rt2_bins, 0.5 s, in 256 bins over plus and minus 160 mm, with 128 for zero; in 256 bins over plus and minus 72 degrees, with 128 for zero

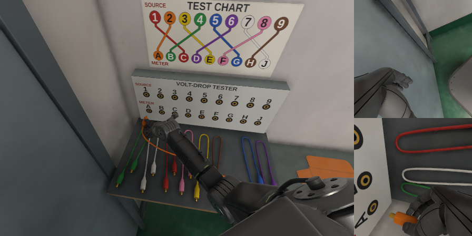R 656 -130 984, 95 31 -3, -4 3 -100, 12, tips 13 29 104, 19 52 105, 4 54 105, -9 36 47, -18 35 43. L 124 223 792, -34 6 -94, -94 4 34, 81, tips 13 10 103, 18 -89 104, 3 -90 105, -11 -90 102, -24 -88 86. Base. Head -26 47. Camera 123 -33 1574, 61 -30 -73, -43 -90 0

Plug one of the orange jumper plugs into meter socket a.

0 129 127 128 128 128 128 255 127 122 132 129 131 130 128 131 130 128 128 128 128 128 128 128 128 128 128 128 128 0 128 128 128 128 128 128 128 128 128 128 128 128 128 128 128 128 128 128 128 128
